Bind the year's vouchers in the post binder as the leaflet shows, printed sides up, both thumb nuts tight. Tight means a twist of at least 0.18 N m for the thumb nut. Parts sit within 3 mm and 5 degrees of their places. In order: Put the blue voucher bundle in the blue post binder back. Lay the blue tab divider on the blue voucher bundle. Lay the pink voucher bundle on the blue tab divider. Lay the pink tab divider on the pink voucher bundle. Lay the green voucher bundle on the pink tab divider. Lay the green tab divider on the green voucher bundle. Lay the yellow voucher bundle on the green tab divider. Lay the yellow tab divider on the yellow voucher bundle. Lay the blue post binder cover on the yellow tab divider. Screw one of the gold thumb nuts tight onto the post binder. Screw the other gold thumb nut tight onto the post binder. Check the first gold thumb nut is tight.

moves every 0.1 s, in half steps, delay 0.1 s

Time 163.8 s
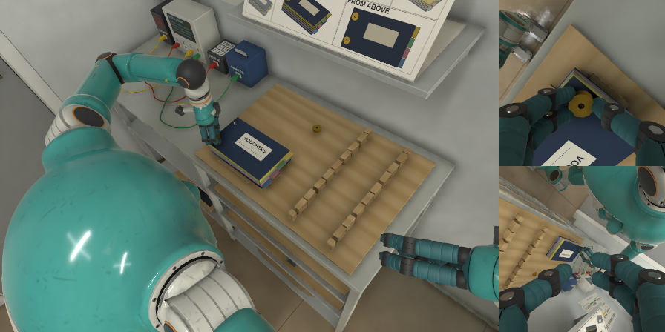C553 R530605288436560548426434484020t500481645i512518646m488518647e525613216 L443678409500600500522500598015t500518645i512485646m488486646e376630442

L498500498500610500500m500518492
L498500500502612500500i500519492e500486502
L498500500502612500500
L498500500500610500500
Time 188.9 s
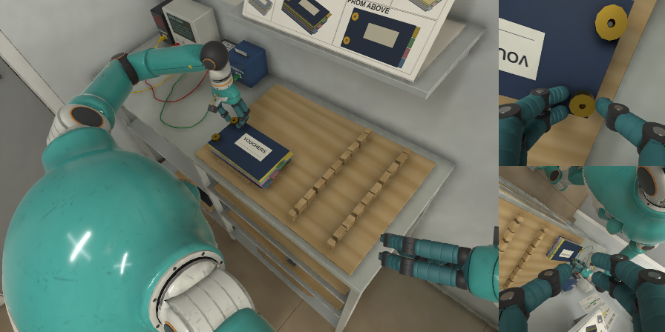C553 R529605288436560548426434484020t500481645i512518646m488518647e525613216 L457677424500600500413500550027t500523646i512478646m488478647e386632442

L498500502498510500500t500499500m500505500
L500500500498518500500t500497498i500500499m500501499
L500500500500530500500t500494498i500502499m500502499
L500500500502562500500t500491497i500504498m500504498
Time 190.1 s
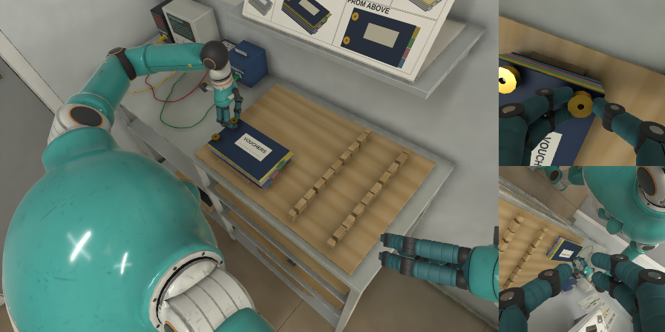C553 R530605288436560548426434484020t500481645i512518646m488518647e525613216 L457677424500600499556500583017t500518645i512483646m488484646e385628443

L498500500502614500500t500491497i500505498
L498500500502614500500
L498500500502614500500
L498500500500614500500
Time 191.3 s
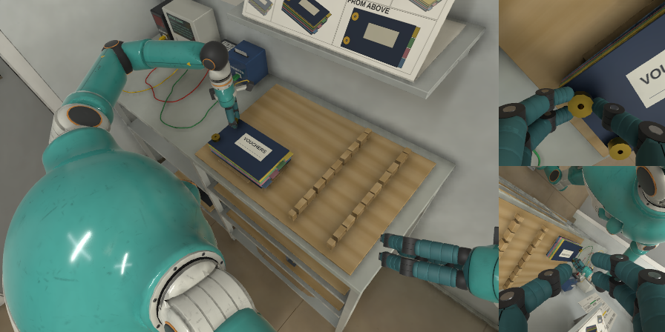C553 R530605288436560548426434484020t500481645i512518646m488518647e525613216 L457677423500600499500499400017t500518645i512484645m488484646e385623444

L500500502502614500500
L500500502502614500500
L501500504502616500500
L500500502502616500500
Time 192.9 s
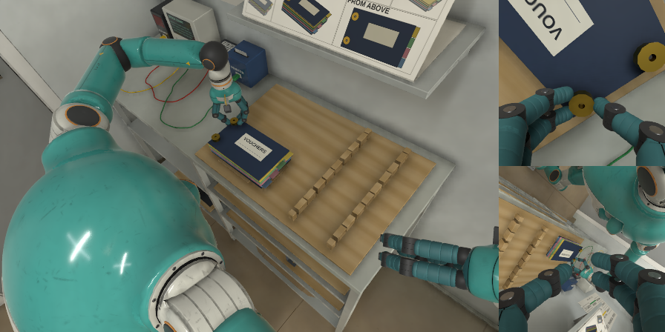C553 R529605288436560548426434484020t500481645i512518646m488518647e525613216 L457677424501600501402501481020t500520646i512483646m488484646e385621444

L502500500498386500500
L502500500498386500500i500499500
L500500500500386500500
L498500500500388500500
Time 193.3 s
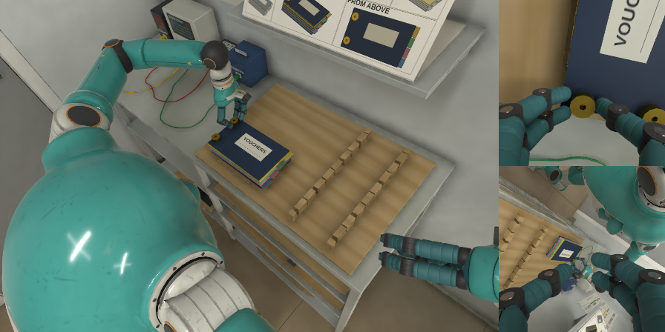C553 R530605288436560548426434484020t500481645i512518646m488518647e525613216 L457677424500600500450500413024t500522645i512481646m488481646e385622444

L500500500500386498500t500499500
L500500500498386498500e498500500
L500500500498386500500m500499500
L500500500500386500500i500499500m500498500
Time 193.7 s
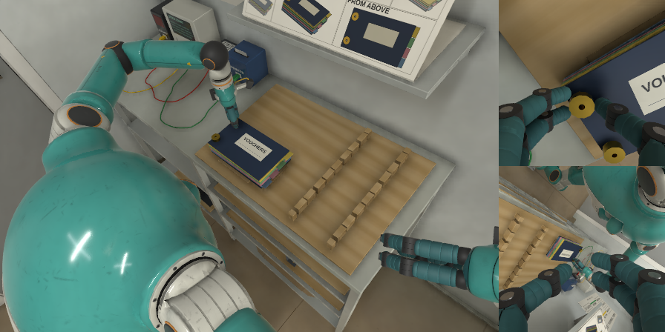C553 R530605288436560548426434484020t500481645i512518646m488518647e525613216 L457677424501600500531500405024t500522645i512481646m488481646e385624444

L500500500500386500500t500501500
L500500500498386500500
L500500500498386500500i500499500m500499500
L500502500500386500500
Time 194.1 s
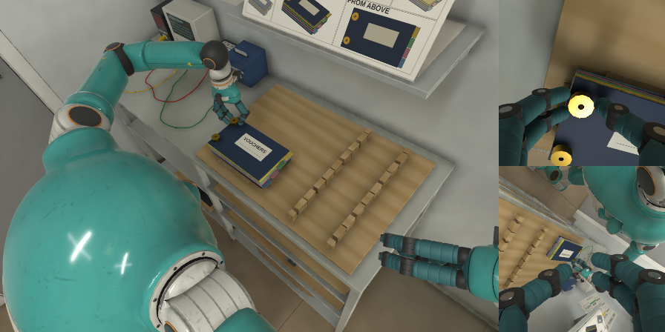C553 R529605288436560548426434484020t500481645i512518646m488518647e525613216 L457677424500600500592500461026t500523645i512480646m488479646e385625444

L500500500500386500500i500499500
L500500500500388498500m500499500
L500500500500386498500
L500500500498388500500
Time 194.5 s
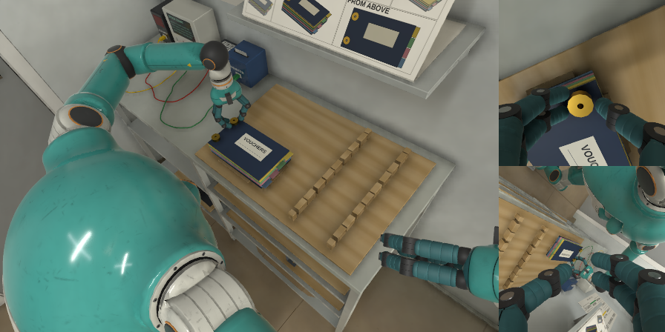C553 R530605288436560548426434484020t500481645i512518646m488518647e525613216 L457677424501600500591499542027t500523645i512479646m488479646e385627443

L500500500498386500500
L500500500498386500500
L500500500498386500500
L500500500500386500500
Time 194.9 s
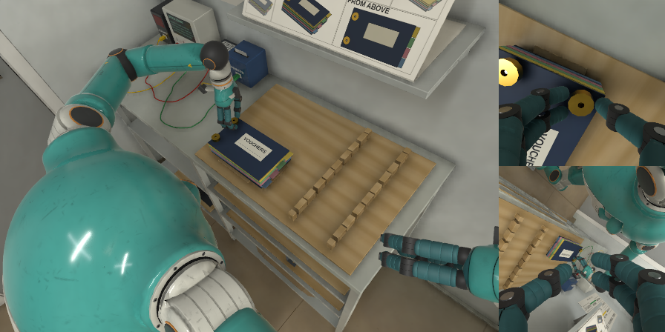C553 R530605288436560548426434484020t500481645i512518646m488518647e525613216 L457677424500600500528500596027t500523645i512479646m488478646e386629443

L500500500500386500500
L500500500498386498500e500504498
L500500500498390498500
L500500500500400500500
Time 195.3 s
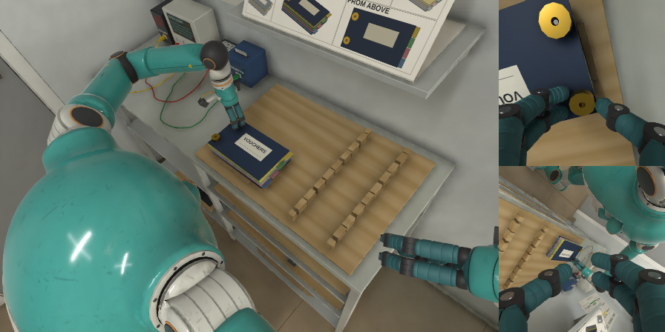C553 R530605288436560548426434484020t500481645i512518646m488518647e525613216 L457677424501600500447500585027t500523645i512479646m488478646e386631443

L500502500500418500500
L500500500500452500500
hold
hold
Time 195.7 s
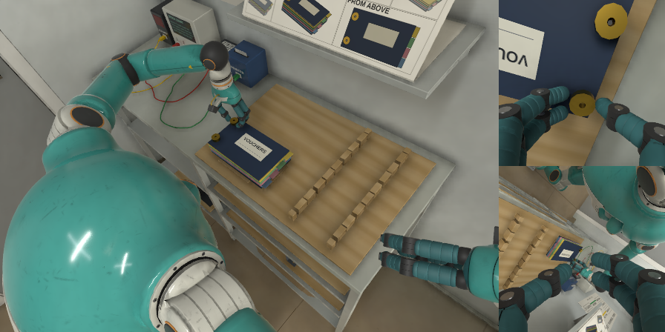C553 R530605288436560548426434484020t500481645i512518646m488518647e525613216 L457677424500600501413500550027t500523645i512479646m488478646e386633442

hold
L498502500498504500500t500496500i500504500m500504500
L498502500498510500500
L498500500500518500500t500496500m500504500
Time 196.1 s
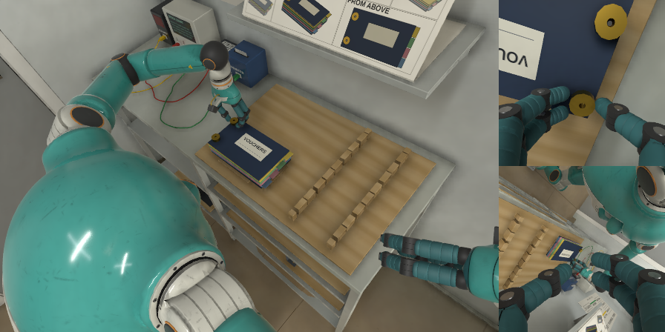C553 R530605288436560548426434484020t500481645i512518646m488518647e525613216 L457677424500600500414500551024t500521645i512480646m488480646e386633442

L500500500500530500500t500499500i500499500m500500499
L500500500500562500500t500496498i500502499m500502499
L500500500500594500500t500493497i500504498m500504498
L502500500500610500500t500492497i500505499m500505499
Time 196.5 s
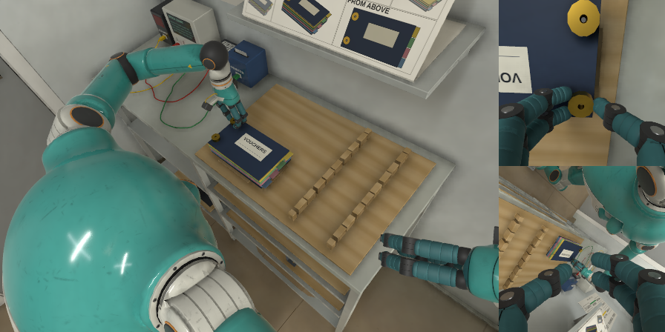C553 R529605288436560548426434484020t500481645i512518646m488518647e525613216 L457677424500600499437501578020t500519645i512482646m488482646e385632442

L502500500502616500500t500492498i500505499m500506499
L500500500502616500500
L500500498500614500500
L500500498500614500500t500491497i500505499m500507498
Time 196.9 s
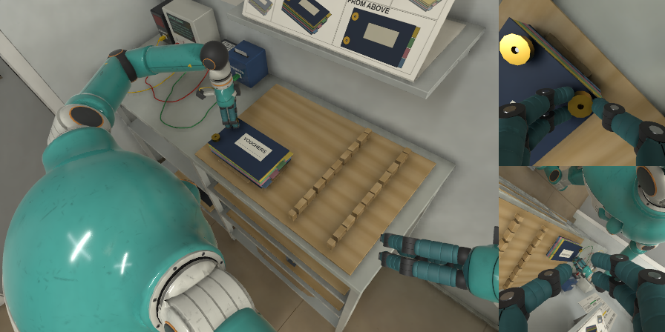C553 R529605288436560548426434484020t500481645i512518646m488518647e525613216 L457677424500600500516500599018t500518645i512484645m488483646e385630443

L500500500500616500500
L500500500502614500500m500506498
L500500500502614500500
L498500500502614500500
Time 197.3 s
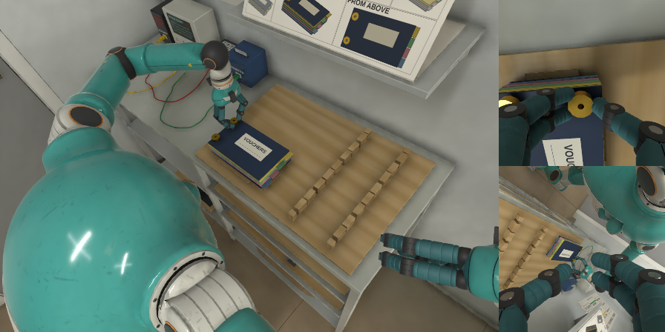C553 R530605288436560548426434484020t500481645i512518646m488518647e525613216 L457677424500600500585500553017t500518645i512484646m488483646e385628443

L498500500500616500500
L498500500500614500500
L498500500500614500500
L498500500502614500500
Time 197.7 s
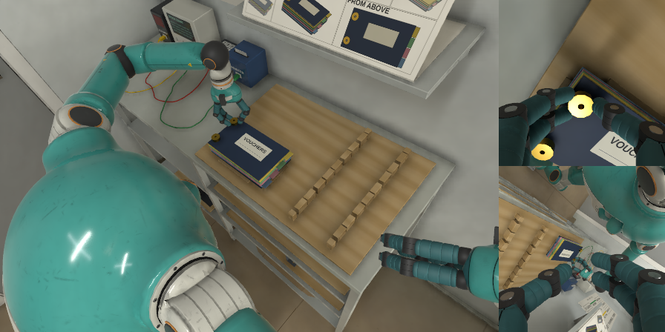C553 R530605288436560548426434484020t500481645i512518646m488518647e525613216 L457677424500600499595500470017t500518645i512485646m488483646e385626444

L498500500502614500500e498486502
L498500502500616500500
L498500502500616500500
L498500502500614500500
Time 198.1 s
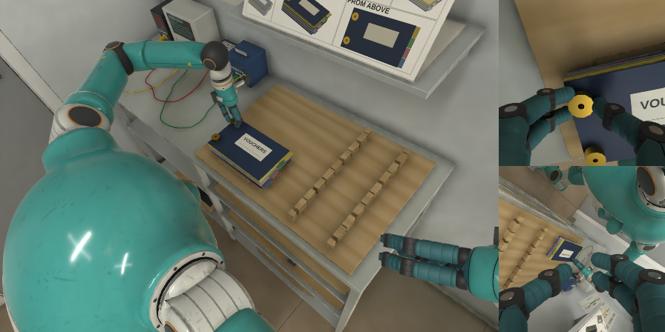C553 R530605288436560548426434484020t500481645i512518646m488518647e525613216 L457677423500600499540500408017t500518645i512485646m488484646e385624444

L498500502502614500500
L500502502502614500500
L500500502500614500500
L500500502500614500500
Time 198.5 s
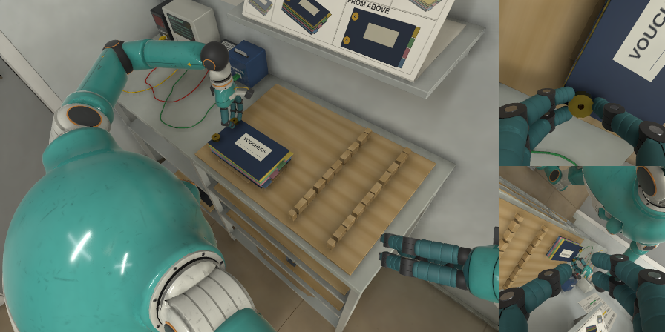C553 R529605288436560548426434484020t500481645i512518646m488518647e525613216 L457678423500600500458500409017t500518645i512485646m488483646e385623444

L500502502500614500500
L500500502500614500500
L500500502500612500500
L500500502500602498500e498488500
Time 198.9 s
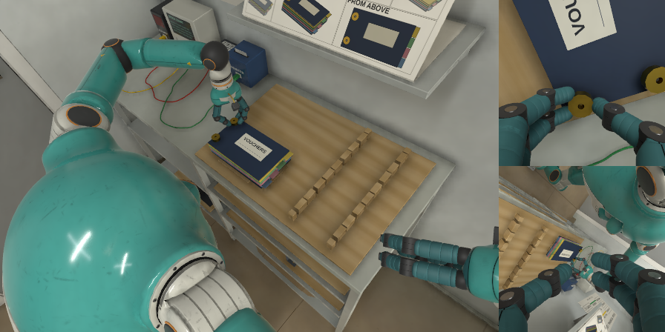C553 R529605288436560548426434484020t500481645i512518646m488518647e525613216 L457677423499600500404499471017t500518645i512484646m488484646e385622444

L502500502500582498500
L502500500500550500500
hold
hold
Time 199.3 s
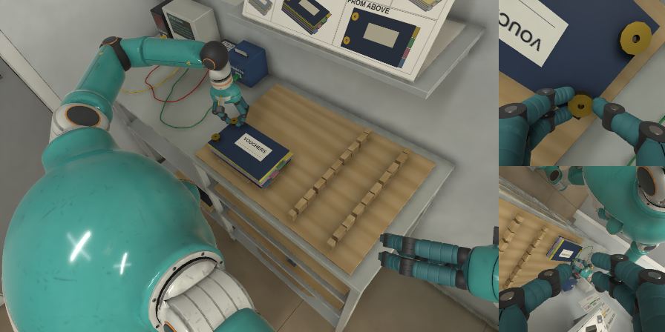C553 R529605288436560548426434484020t500481645i512518646m488518647e525613216 L457677424500600499402500521017t500518645i512484646m488484646e385621444

hold
L502500500502480498500t500493498i500503499m500504499
L502502502502456498500t500498500i500501500m500501500
L502502502500424500500t500501500i500499500m500499500
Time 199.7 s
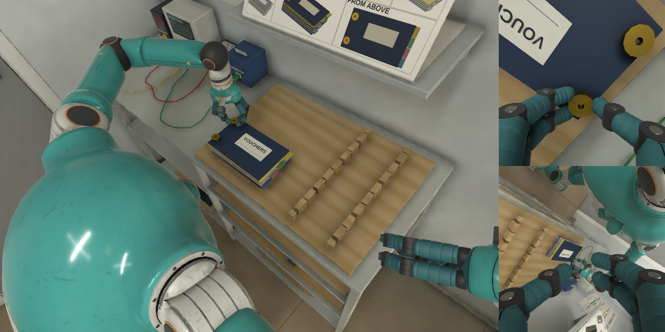C553 R529605288436560548426434484020t500481645i512518646m488518647e525613216 L457677424500600500401500511017t500519645i512485646m488484646e385621444

L502500502500398500500t500502500i500497500m500498500
L502502500500388500500t500502500i500497500m500497500
L502500500498386498500
L500500500498388498500t500500499
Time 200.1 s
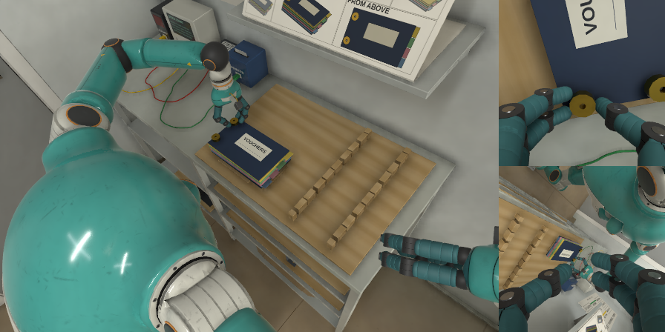C553 R530605288436560548426434484020t500481645i512518646m488518647e525613216 L457678424500600500419500442023t500522646i512482646m488481646e385622444

L500500500500386500500i500499500
L500500500500386500500
L500500500498388500500
L500500500498386500500
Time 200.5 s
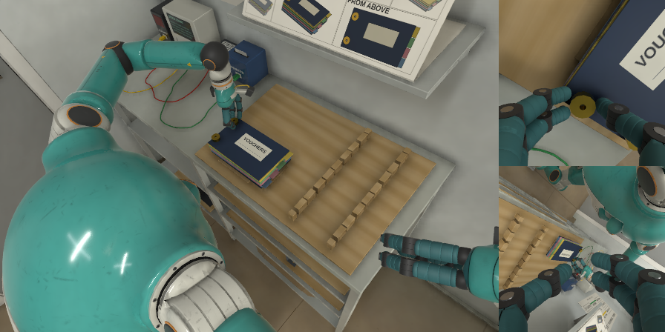C553 R530605288436560548426434484020t500481645i512518646m488518647e525613216 L457678424500600500490500401025t500523645i512481646m488480646e385624444

L500500500500386500500e500500500
L500500500500386500500i500499500m500499500
L500500500500386498500
L500502500500388498500i500499500
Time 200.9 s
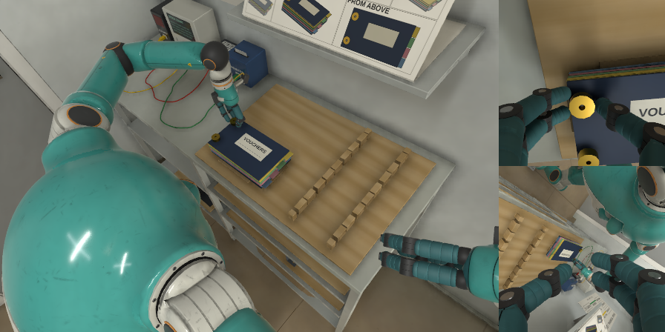C553 R530605288436560548426434484020t500481645i512518646m488518647e525613216 L457677424500600500568500427025t500522645i512480646m488480646e385624444

L500500500498388500500i500499500m500499500
L500500500498386500500t500500501i500499500
L500500500500386500500
L500500500500388500500t500501500i500499500
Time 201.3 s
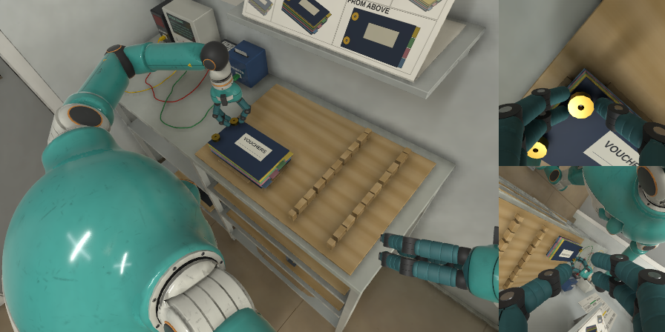C553 R530605288436560548426434484020t500481645i512518646m488518647e525613216 L457678424500600500600500502026t500522645i512479646m488479646e385627443

L500500500498386500500
L500500500498388498500
L500500500500386498500
L500500500500388500500
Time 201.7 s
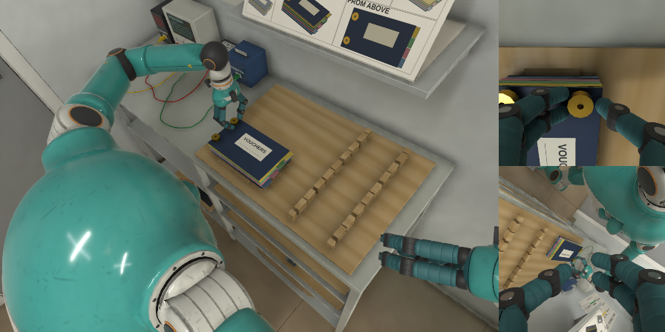C553 R530605288436560548426434484020t500481645i512518646m488518647e525613216 L457678424501600500566499576027t500523645i512479646m488479646e385629443

L500500500498386500500
L500500500498386500500
L500500500498386500500
L500500500500386500500
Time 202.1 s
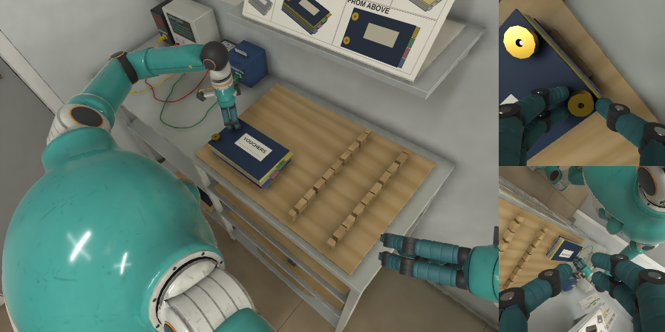C553 R529605288436560548426434484020t500481645i512518646m488518647e525613216 L457677424500600500486500599027t500523645i512479646m488479646e386631442

L500500500500390500500e500504500
L500500500500400498500
L500500500498418498500
L500500500498452500500
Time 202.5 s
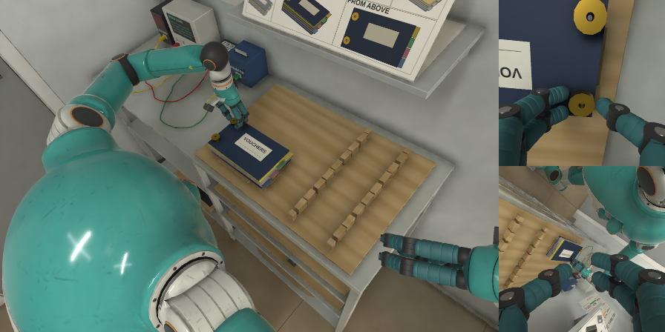C553 R530605288436560548426434484020t500481645i512518646m488518647e525613216 L457678424501600501421500562027t500523645i512479646m488479646e386633442

L500500500500482500500
hold
hold
L500500500500506502500t500497500i500503500m500503500
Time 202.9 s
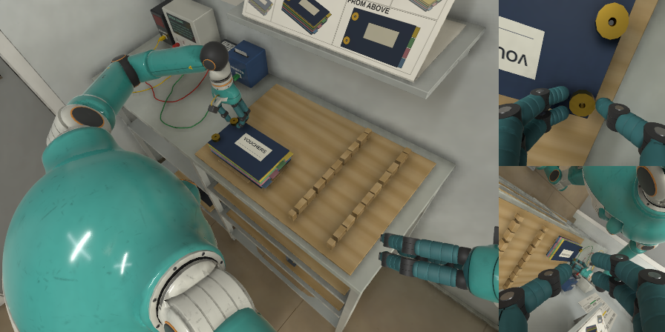C553 R530605288436560548426434484020t500481645i512518646m488518647e525613216 L457678424501600500413501550027t500523645i512479646m488479646e386634442

L498500498500510502500t500496500i500504500m500504500
L500500498500518502500t500496500
L500500500500530500500t500498500i500501500m500500501
L500500500500562500500t500498499i500501500m500501500
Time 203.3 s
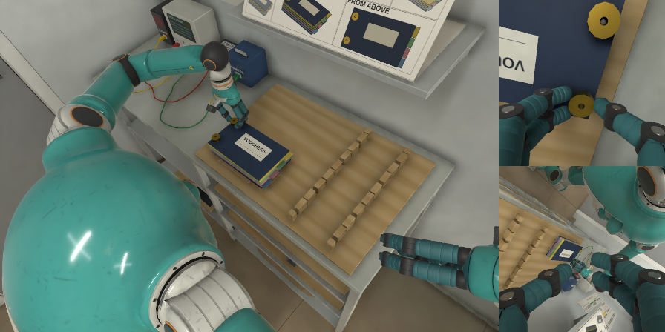C553 R529605288436560548426434484020t500481645i512518646m488518647e525613216 L457678424500600501419499559021t500520645i512482646m488482646e386633442

L500500500500594500500t500494498i500503499m500503499
L502500500500610500500t500491497i500506498m500506498
L502500500500614500500
L502500500500614500500t500491497m500506498
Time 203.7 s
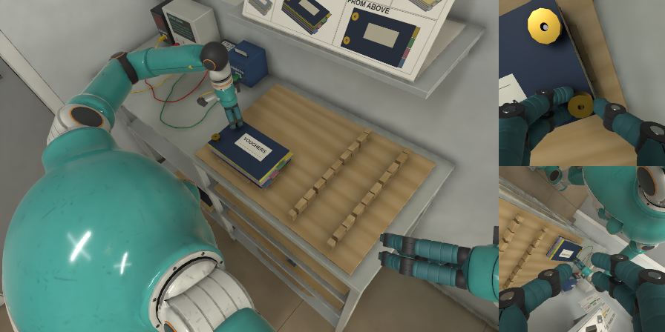C553 R529605288436560548426434484020t500481645i512518646m488518647e525613216 L457678424500600500475500597019t500519645i512484646m488483646e386632442

L502500500500616500500t500491497i500505499
L502500498500614500500
L500500498500616500500
L500500498500616500500m500506498
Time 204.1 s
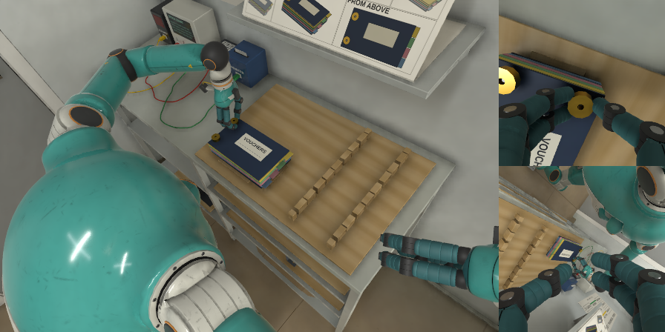C553 R529605288436560548426434484020t500481645i512518646m488518647e525613216 L457678424500600500555500583018t500519645i512484646m488483646e386629443

L500500498500616500500
L500500498502614500500
L500500498502614500500
L498500498500614502500
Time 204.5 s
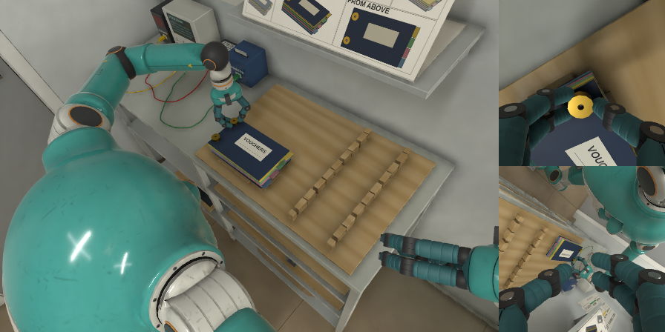C553 R530605288436560548426434484020t500481645i512518646m488518647e525613216 L457678424500600500599500512018t500519645i512484646m488483646e385627443

L498500500500614502500
L498500500500616500500
L498500500500616500500
L498500500500614500500
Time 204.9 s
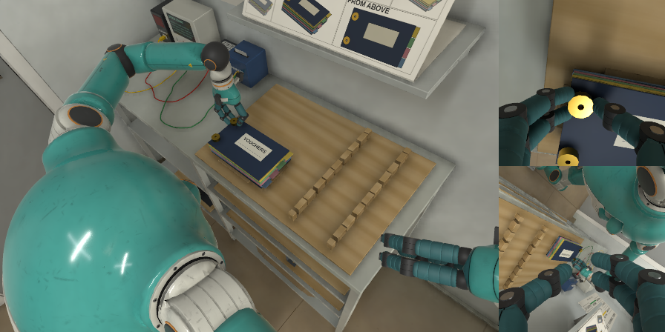C553 R530605288436560548426434484020t500481645i512518646m488518647e525613216 L457678423500600500575500433018t500519645i512484646m488483646e386626444

L498500500500614500500
L498500500502614500500
L498500502502614500500
L498500502500614500500
